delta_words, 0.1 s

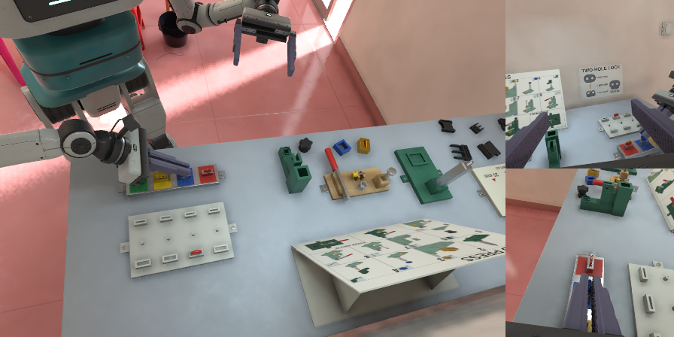R -72 697 387, 74 65 16, 23 -1 -97, 6. L 108 512 598, -3 7 -100, -100 -7 3, 128. Base. Camera 1538, 13 86 50, 99 -15 0

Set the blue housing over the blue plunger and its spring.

R right 1 down 2 tipaway 0 close 6 L right 0 B500500500
